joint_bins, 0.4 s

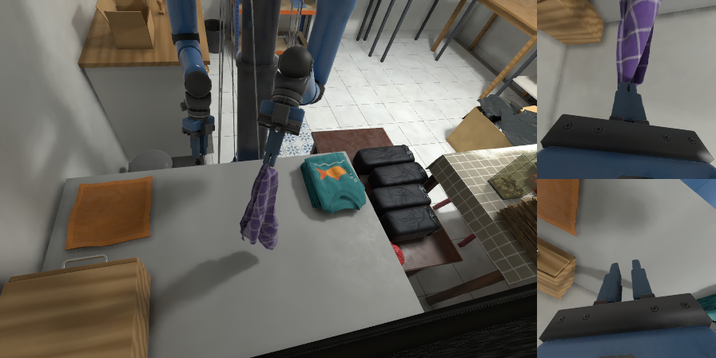R joints -20 -28 130 -8 -81 -35, 332 -155 204, 37 -1 -93, -76 58 -31, 21. L joints -22 4 134 -9 -83 7, 541 69 450, 81 -16 -56, 20 98 0, 2. Torso joints 838. Base. Camera 921 42 900, -59 5 -81, -6 99 10

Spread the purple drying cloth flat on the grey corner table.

128 128 128 128 128 128 56 128 128 128 128 128 128 8 128 128 128 128
